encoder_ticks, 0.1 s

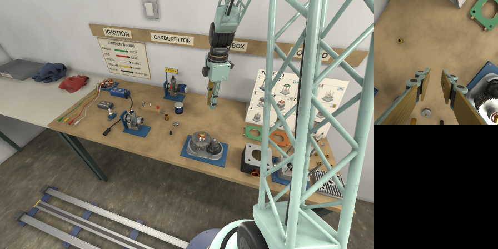R joints 12 28 114 1 39 83, 682 -140 133, -1 1 -100, -100 10 1, 30. Torso joints 38. Base. Camera 57 187 669, 67 -20 -71, -29 -96 0
2188,2371,3344,2055,2487,2989,30,38,0,0,2048

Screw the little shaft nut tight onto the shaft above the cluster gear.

2197,2396,3308,2043,2486,2881,30,38,0,0,2048
